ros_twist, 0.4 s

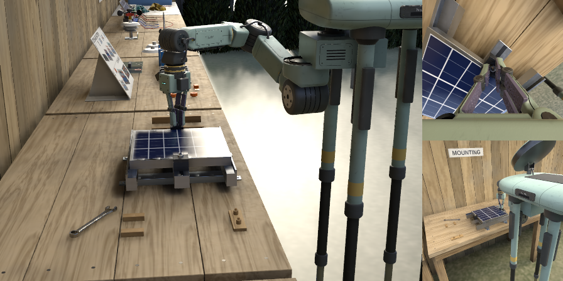R 605 -94 107, 0 0 -100, -80 -61 0, 11. Base. Camera 653 1662 599, -8 -95 -31, -100 9 -1

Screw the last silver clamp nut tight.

twist: {linear: {x: 0.001, y: -0.001, z: 0.000}, angular: {x: 0.01, y: 0.00, z: -1.87}}
gripper: {position: 0.000}
cmd_vel: {linear: {x: 0.000, y: 0.000}, angular: {z: 0.000}}
